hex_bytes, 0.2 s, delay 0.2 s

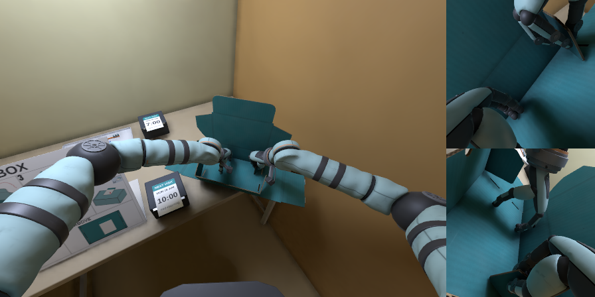R 135 540 419, 15 97 19, -71 -3 70, 0, tips 11 31 104, 17 40 105, 3 40 104. L 11 568 448, 1 100 2, -45 2 -89, 62, tips 13 -2 104, 18 -76 105, 3 -77 106. Base. Head -2 40. Camera 1383, 0 72 69, 100 0 0

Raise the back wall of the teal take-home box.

7398448337C580F758FF98008008008008008008008008008137848017F77FB7503AE800800800800800800800800800800800800800800
